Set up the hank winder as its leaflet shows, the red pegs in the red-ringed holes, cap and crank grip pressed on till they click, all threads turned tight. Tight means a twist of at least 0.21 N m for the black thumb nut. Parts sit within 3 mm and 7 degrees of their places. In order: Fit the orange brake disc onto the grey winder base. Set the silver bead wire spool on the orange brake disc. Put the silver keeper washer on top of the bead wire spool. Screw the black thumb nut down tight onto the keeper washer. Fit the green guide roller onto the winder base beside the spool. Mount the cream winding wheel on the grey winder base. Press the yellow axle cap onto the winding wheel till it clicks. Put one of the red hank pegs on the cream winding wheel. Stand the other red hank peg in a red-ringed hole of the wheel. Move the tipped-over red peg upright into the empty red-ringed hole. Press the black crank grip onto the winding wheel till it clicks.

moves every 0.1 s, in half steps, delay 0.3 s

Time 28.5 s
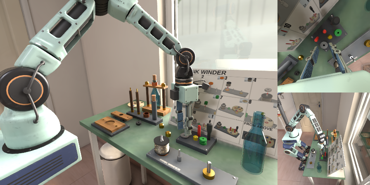C515 R537578390500600500528500404044e468455391

R500512500
R500508500
hold
hold
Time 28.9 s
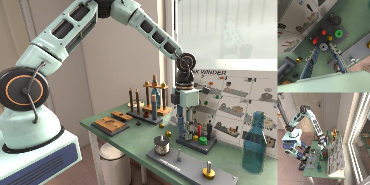C515 R538583390500600500528500404044e470457392

R500500500500502500484
hold
hold
hold
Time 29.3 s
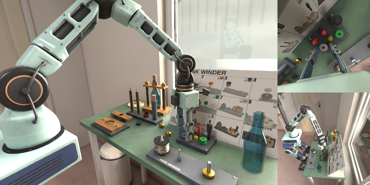C515 R538584390500600500528500404044e471457392

hold
hold
hold
hold
